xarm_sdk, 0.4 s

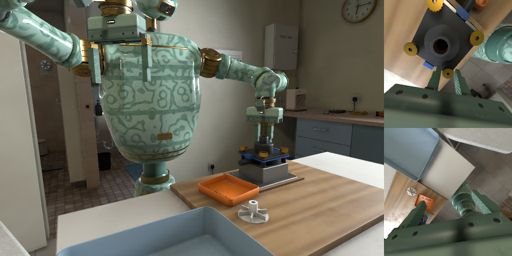R 413 -190 337, 0 0 -100, -64 -77 0, 110. L 350 286 120, 0 0 -100, -91 -42 0, 30. Base. Camera 946 -285 309, -88 44 -17, 45 89 -2
right.set_servo_cartesian([413.5, -190.0, 337.3, 180.0, -0.3, -39.8])
right.set_gripper_position(850)
left.set_servo_cartesian([350.3, 286.1, 120.3, -180.0, -0.3, -65.2])
left.set_gripper_position(235)
base.move(0.0, 0.0, 0.0)

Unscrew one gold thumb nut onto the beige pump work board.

right.set_servo_cartesian([413.7, -190.0, 337.2, 180.0, -0.3, -39.8])
left.set_servo_cartesian([350.6, 286.6, 120.4, -179.6, -0.2, -116.3])
base.move(0.2, 0.1, 0.0)
